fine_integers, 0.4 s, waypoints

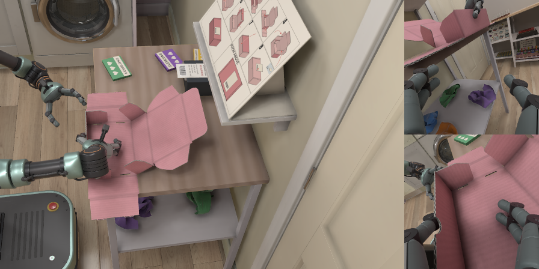R 379 -15 838, 5 81 -59, 93 -25 -27, 83, tips 0 -52 146, 12 49 147, -12 47 147. L 274 203 749, 52 -85 -7, -79 -45 -40, 104, tips 0 61 145, 12 -60 147, -12 -60 147. Base. Camera 421 -941 1967, 20 62 -76, 98 -19 10
37920,-1503,83794,-19145,-12715,-7041,8325,0,-5204,14561,1152,4936,14676,-1151,4725,14657,27368,20287,74865,15422,-13468,18155,10404,0,6139,14530,1152,-5958,14653,-1151,-5992,14669,0,0,0

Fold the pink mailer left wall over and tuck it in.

37829,-1466,82224,-19259,-12499,-6560,6800,0,-3493,14558,1152,4971,14675,-1152,6430,14662,30480,19911,74457,15490,-13556,18106,10435,0,6172,14543,1152,-5942,14636,-1151,-5997,14662,-5,4,0
